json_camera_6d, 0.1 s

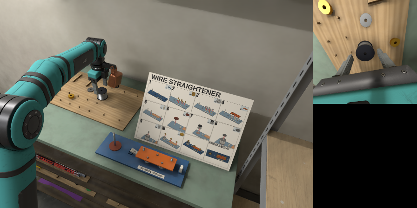R -285 -84 1103, -7 74 67, 38 -60 71, 71. Camera 763, 7 -74 -67
{"arm": {"position": [-0.285, -0.084, 1.103], "rotation": [-0.924, -0.296, 0.240, 0.376, -0.599, 0.707], "gripper": 0.071}}

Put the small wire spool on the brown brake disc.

{"arm": {"position": [-0.286, -0.063, 1.123], "rotation": [-0.924, -0.297, 0.239, 0.375, -0.600, 0.706], "gripper": 0.071}}
